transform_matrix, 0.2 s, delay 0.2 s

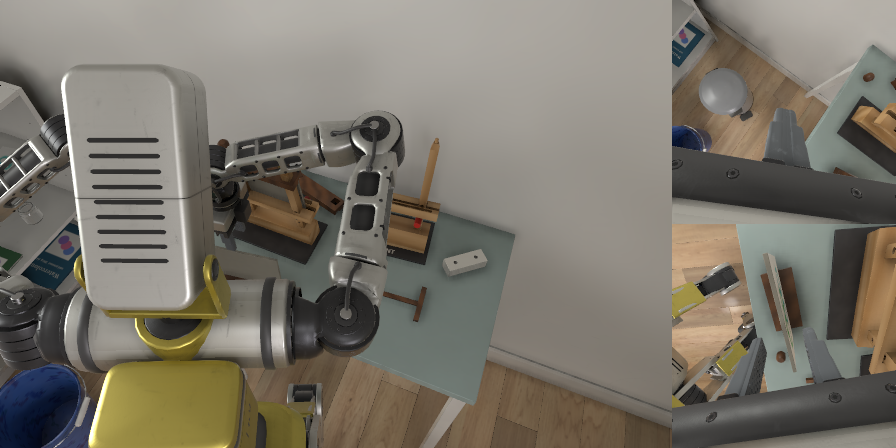R 337 1 197, 0 0 -100, 96 -27 0, 40. L 479 251 266, 49 0 -87, 0 -100 0, 0. Base. Camera -237 -212 1006, 59 0 -80, -2 -100 -1
right matrix: 0.266 0.964 0.000 0.337 0.964 -0.266 0.002 0.001 0.002 0.000 -1.000 0.197; gripper: 0.040
left matrix: 0.870 -0.004 0.493 0.479 -0.005 -1.000 0.001 0.251 0.493 -0.003 -0.870 0.266; gripper: 0.000
base: 0.000 0.000 0.000

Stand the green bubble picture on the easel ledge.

right matrix: 0.268 0.964 0.000 0.337 0.964 -0.268 0.001 0.001 0.001 0.000 -1.000 0.189
left matrix: 0.870 -0.004 0.493 0.478 -0.005 -1.000 0.001 0.251 0.493 -0.003 -0.870 0.266
